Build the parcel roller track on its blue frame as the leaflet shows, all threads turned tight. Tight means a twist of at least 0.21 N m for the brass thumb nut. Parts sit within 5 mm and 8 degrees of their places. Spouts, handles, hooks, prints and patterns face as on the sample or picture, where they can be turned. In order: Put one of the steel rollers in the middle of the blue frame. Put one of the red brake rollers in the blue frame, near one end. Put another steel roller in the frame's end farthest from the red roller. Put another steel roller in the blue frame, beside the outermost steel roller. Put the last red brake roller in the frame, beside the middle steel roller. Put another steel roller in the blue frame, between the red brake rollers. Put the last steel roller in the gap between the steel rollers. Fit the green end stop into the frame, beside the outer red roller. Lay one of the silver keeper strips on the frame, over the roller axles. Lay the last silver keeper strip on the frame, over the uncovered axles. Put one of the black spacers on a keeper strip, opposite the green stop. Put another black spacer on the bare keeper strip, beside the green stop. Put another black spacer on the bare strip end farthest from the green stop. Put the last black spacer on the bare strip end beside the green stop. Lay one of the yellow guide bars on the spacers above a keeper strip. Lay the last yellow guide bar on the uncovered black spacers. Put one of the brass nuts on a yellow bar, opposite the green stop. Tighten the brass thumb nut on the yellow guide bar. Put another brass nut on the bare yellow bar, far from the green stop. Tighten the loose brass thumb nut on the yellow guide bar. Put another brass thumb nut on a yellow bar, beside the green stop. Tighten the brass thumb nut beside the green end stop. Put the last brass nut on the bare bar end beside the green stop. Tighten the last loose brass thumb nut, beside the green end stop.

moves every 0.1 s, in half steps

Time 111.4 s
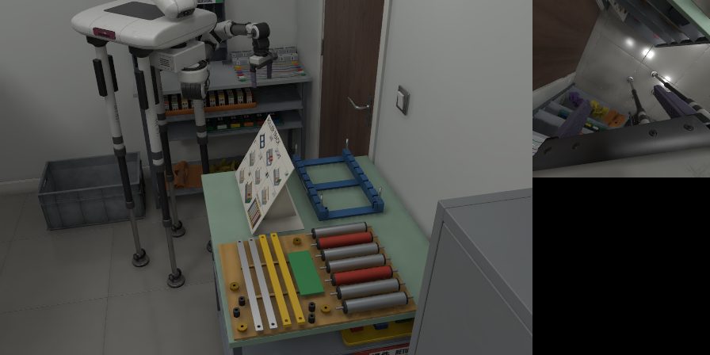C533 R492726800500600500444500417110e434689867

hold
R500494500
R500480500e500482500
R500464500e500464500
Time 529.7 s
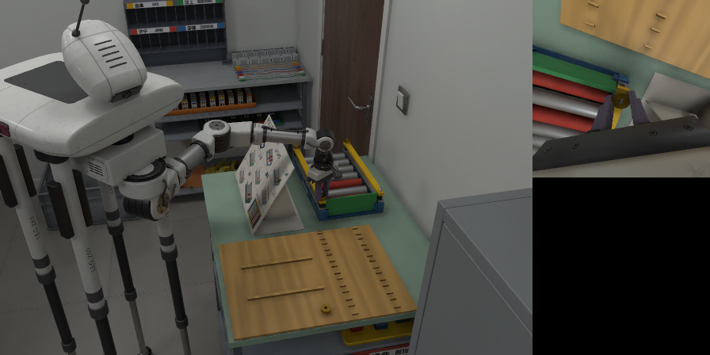C533 R546769633500600501420500441027e455701628

R500500500500610500500e503502500
R500500500500610500500
R500500500500610500500
R500500500500610500500e499506501
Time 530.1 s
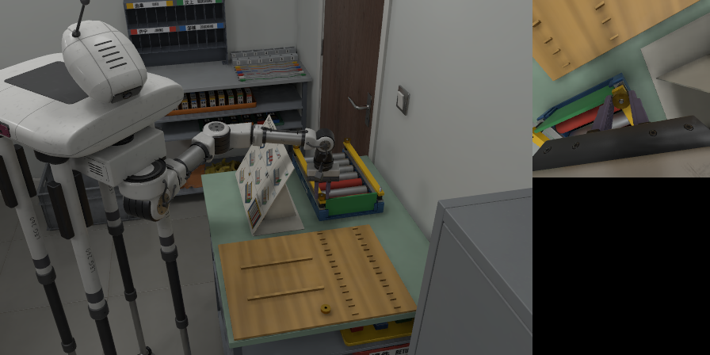C533 R546769633500600501401500515027e455702628

R500500500500610500500
R500500500500610500500e500502500
R500500500500610500500
R500500500500612500500e500502500
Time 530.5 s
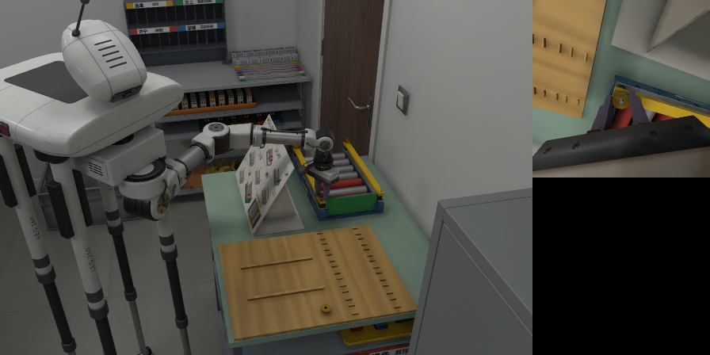C533 R546769633500600501440499580027e455703628

R500500500501604501500
R500500500501566501500
R500500500500526500500
hold
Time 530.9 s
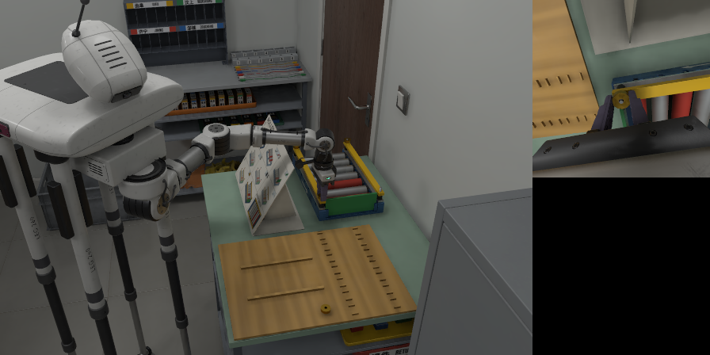C533 R546769633500600501476499597027e455704628

hold
R500500500500500500513
hold
hold
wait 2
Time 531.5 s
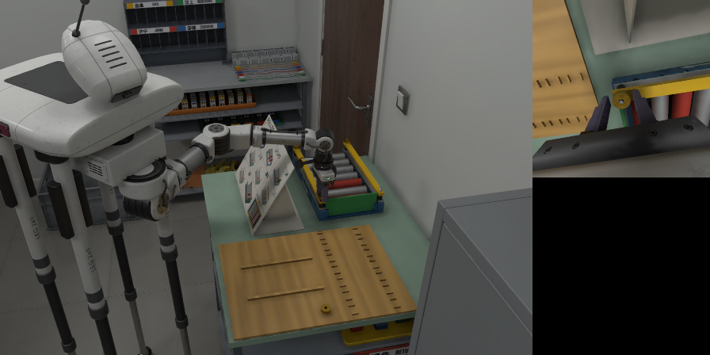C533 R546769633500600501476499597040e455704628

hold
R500500500500492500500
R500500500500456500500e504492499
R500500500500418500500
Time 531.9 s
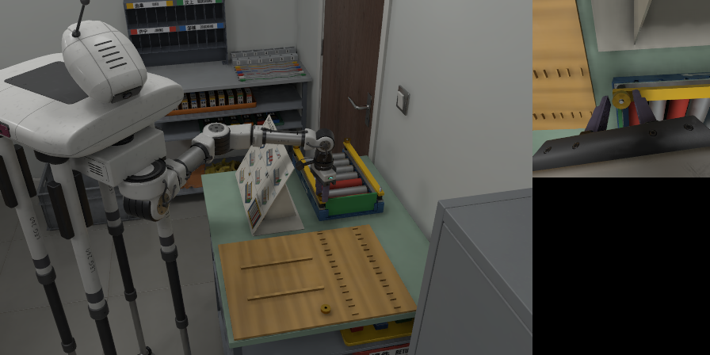C533 R546769633500600501457499590040e455703628

R500498500500396500500
R500500500500390500500e500496500
R500500500500390500500
R500500500500390500500e504490499
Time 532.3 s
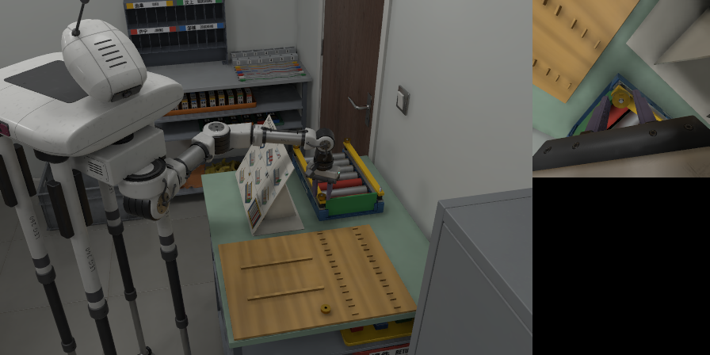C533 R546768633500600501406500535040e455703628

R500502500500390500500
R501500501500390500500e501494499
R500500500500390500500
R500500500500390500500e501490499
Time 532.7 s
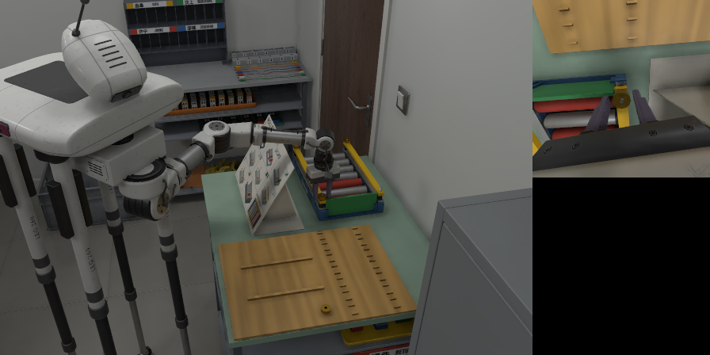C533 R546769633500600501409500458040e455702628

R500500500500390500500
R501498501500390500500
R501500499500390500500e503492497
R501500499500390500500
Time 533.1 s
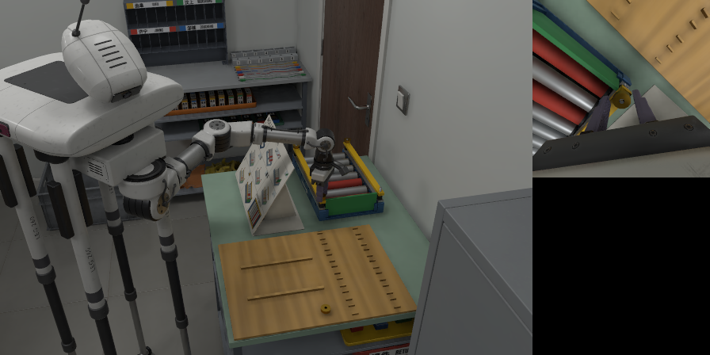C533 R546769633500600501465501406040e456700628

R500500500500390500500e501492499
R499500501500390500500
R499500501500390500500e501490499
R500500500500390500500
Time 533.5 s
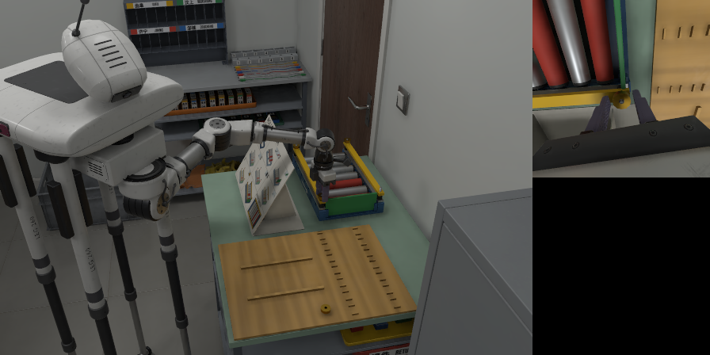C533 R546769634500600501542501409040e456699628

R500498500500390500500e503488497
R500500500500390500500
R500500500500390500500e500488497
R500500500499390499500
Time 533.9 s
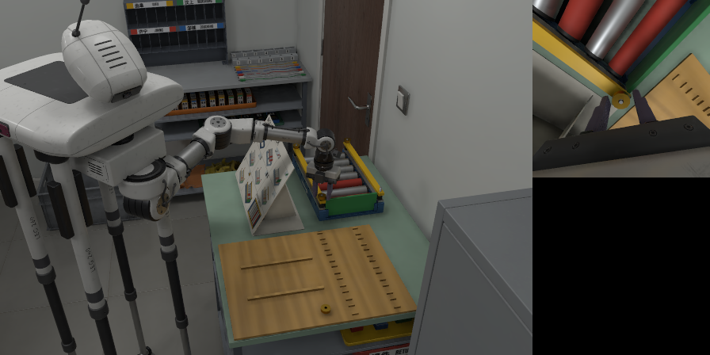C533 R546769634500600501594501465040e456697627

R500500500500390500500e500488497
R499500501500396500500
R500500500500432500500
hold
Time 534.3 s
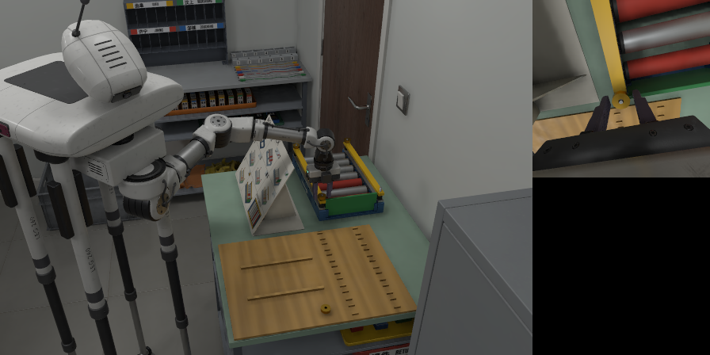C533 R546769634500600501597500524040e456695627

R500500500500496500500
R500500500500500500477
hold
hold
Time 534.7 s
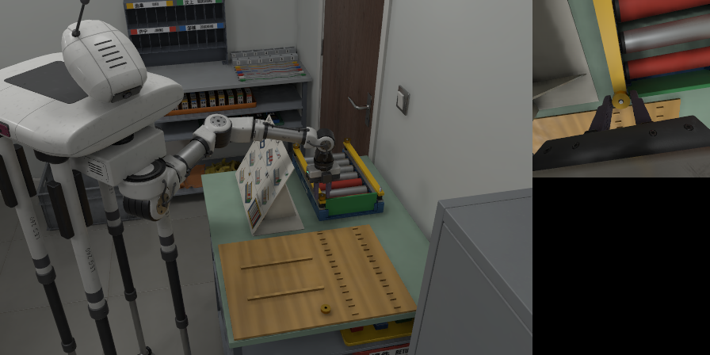C533 R546769634500600501597500524031e456695627

hold
hold
hold
R501500501500508500490
R501500501500544500500e500502500
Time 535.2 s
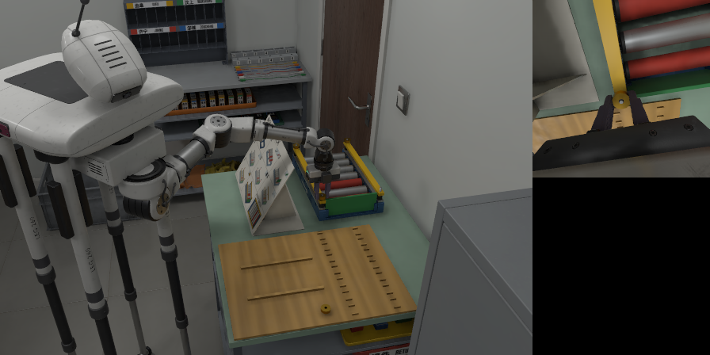C533 R546769634499600501597500522027e456695627

R501500501500582500500
R501500501500604500500e499506501
R501500501500608500500
R500500500500608500500e499506501
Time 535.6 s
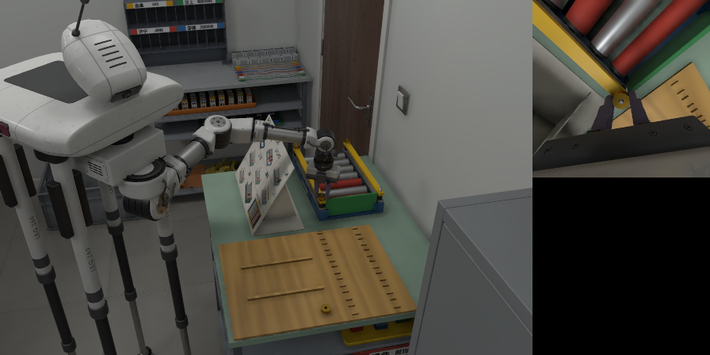C533 R546769634499600501591501459027e456697627

R500500500500608500500
R500500500500608500500e499506501
R500500500500608500500
R500500500500608500500
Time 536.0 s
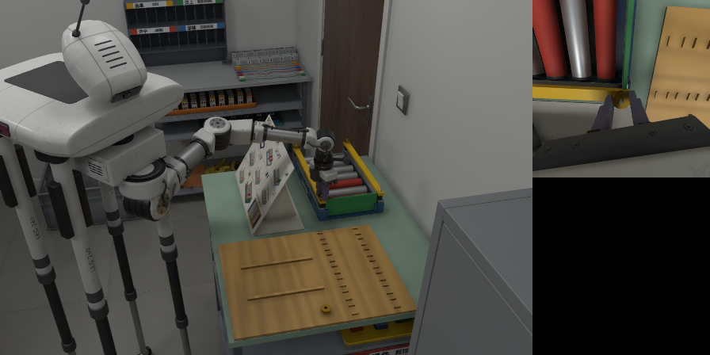C533 R546769634500600501537501407027e456698628

R500500500500608500500e501508501
R500500500500608500500
R500500500500608500500e503502500
R500500500500598500500
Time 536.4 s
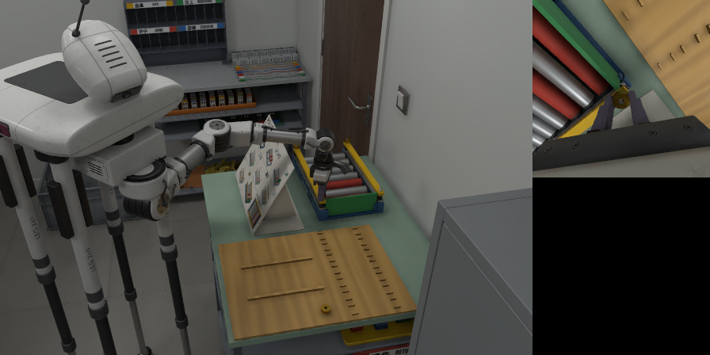C533 R546769633500600501471501404027e456700628

R500500500500588500500
R500500500500574500500e503502500
R500500500500564500500
R500500500500554500500
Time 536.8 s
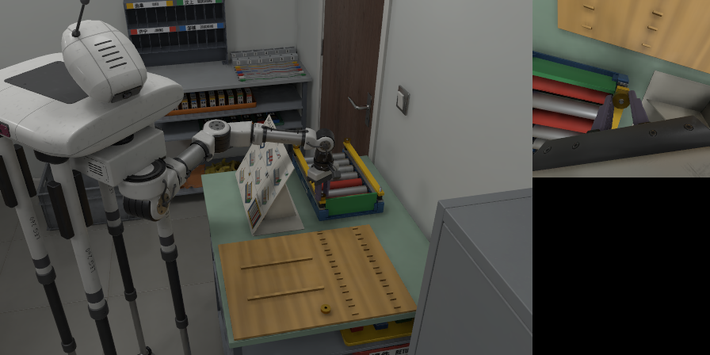C533 R546769633500600501419500442027e455701628

R500500500500548500500
R500500500500540500500
R500500500500536500500
R500500500500534500500e500498500
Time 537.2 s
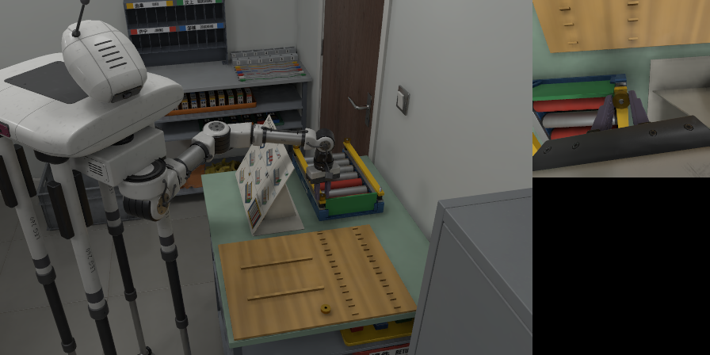C533 R546769633500600501406500466027e455702628

R500500500500534500500
R500500500501534501500
R500500500501534501500
R500500500500536500500
